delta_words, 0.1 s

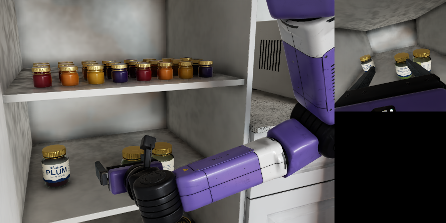R -114 306 689, -38 16 91, 92 -1 38, 104. Camera 412, 0 25 97, 100 1 0

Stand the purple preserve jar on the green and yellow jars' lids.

R left 50 down 10 near 4 ccw 1
